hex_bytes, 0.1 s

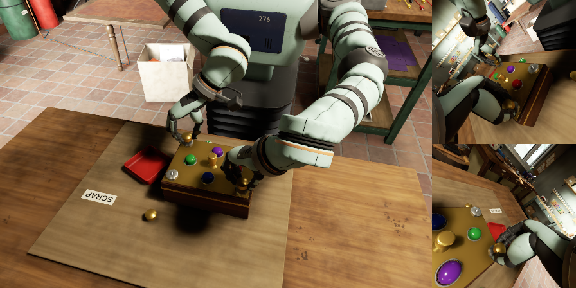R -75 442 475, 0 100 0, -99 0 -15, 18, tips 13 23 104, 21 52 106, 5 54 106. L 45 441 342, 0 100 0, 80 0 -60, 18, tips 12 -22 104, 20 -52 106, 5 -54 105. Base. Camera 558, -1 70 71, 100 2 0

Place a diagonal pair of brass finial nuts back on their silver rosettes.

80480B7FF7FF800768C138037F380080080080080080080080080080080A7E175EC208008008008008008008087F3804800800800
